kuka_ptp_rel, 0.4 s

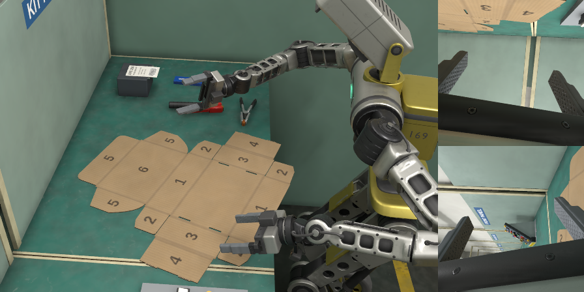R joints 61 40 -74 100 -30 -12 -7, 586 -24 197, 71 70 4, 20 -15 -97, 110. L joints 106 131 -128 137 32 -14 24, 353 402 112, 93 -7 -35, 13 98 15, 110. Torso joints 350. Base. Camera 237 1261 1028, 14 -78 -60, -98 -20 3

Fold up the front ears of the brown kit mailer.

R: PTP_REL {A1 -2.52, A2 -1.01, A3 7.18, A4 -1.72, A5 -21.81, A6 24.66, A7 -27.37}
